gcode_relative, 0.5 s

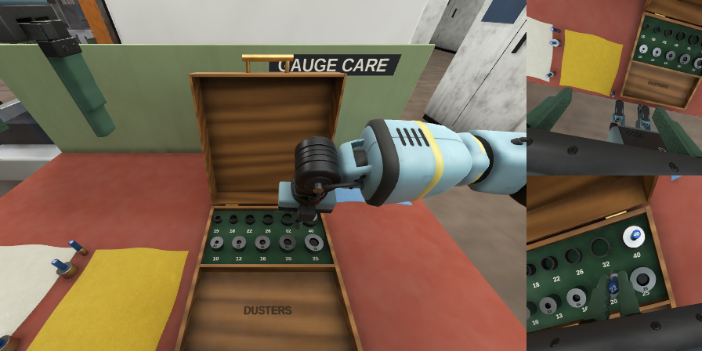R 475 -90 121, 26 -3 -96, -7 -100 1, 12. L 365 231 424, 0 0 -100, 0 -100 0, 110. Base. Head 0 41. Camera 175 0 517, 75 0 -66, 0 -100 0

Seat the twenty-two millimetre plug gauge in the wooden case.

T1 G91 G1 X25.6 Y93.9 Z-0.8 A0.0 B0.1 C3.2 S0.4
